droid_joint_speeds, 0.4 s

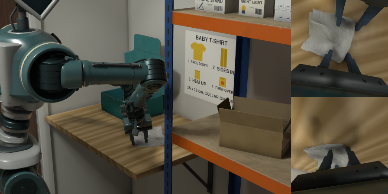R joints 87 15 -125 94 -116 36 25, 458 5 20, 24 31 -92, -93 35 -13, 44. L joints 60 30 -80 83 72 -68 -60, 494 93 24, 4 -26 -97, -93 34 -13, 44. Torso joints 440. Base. Camera -309 -1460 754, 45 83 -31, 88 -48 -1

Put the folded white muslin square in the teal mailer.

[-0.02, -0.01, 0.00, -0.02, 0.00, -0.01, -0.01, 0.60, -0.01, -0.02, 0.00, -0.03, -0.01, 0.02, -0.01, 0.60, 0.000, 0.000, 0.000, 0.000]
